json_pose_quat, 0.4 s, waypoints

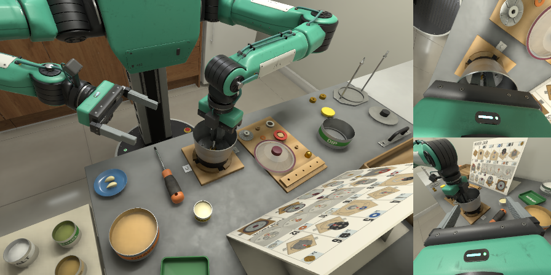R 510 -167 182, 63 73 -26, 76 -65 0, 110. L 537 24 62, 0 0 -100, 91 42 0, 8. Base. Camera 906 -230 550, -58 35 -74, 46 89 6
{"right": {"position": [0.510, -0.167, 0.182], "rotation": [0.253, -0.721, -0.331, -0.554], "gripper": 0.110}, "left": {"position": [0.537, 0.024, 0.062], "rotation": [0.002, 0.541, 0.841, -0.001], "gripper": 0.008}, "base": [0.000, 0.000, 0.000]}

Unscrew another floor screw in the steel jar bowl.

{"left": {"position": [0.536, 0.026, 0.061], "rotation": [0.002, 0.165, 0.986, 0.000], "gripper": 0.018}}
